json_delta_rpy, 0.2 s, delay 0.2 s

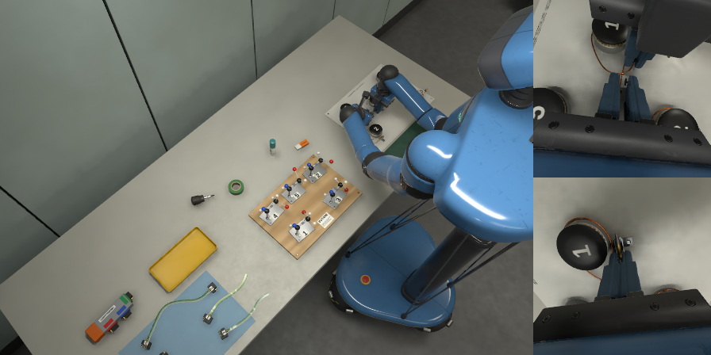R 481 -295 21, 0 0 -100, -100 0 0, 5. L 494 -244 23, 0 -73 -68, -100 0 0, 13. Base. Camera -32 870 1608, 35 -33 -88, -72 -70 -3

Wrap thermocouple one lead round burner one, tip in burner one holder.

{"right": {"grip": 0.21}}
